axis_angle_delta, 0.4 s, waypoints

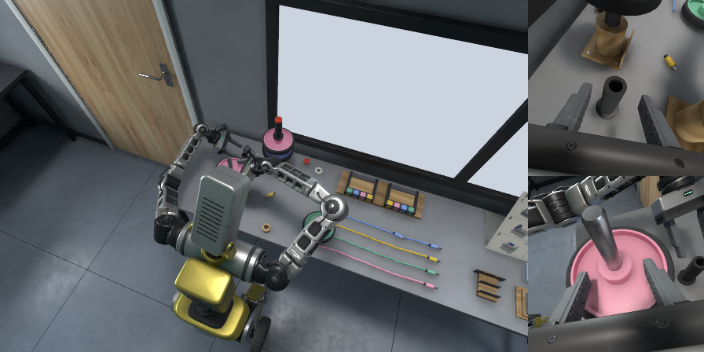R 400 104 255, 2 79 -61, 100 -2 0, 65. L 569 186 126, 15 -77 -61, -98 -19 0, 58. Base. Camera -226 -314 1386, 48 22 -85, 38 -92 -2

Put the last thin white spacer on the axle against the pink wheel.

right position: 2.7 -6.5 0.0; rotation: -0.65 0.72 0.22 0.2
left position: 0.0 -0.1 0.0; rotation: -0.14 -0.14 -0.98 0.5
base: 0.0 0.0 0.0
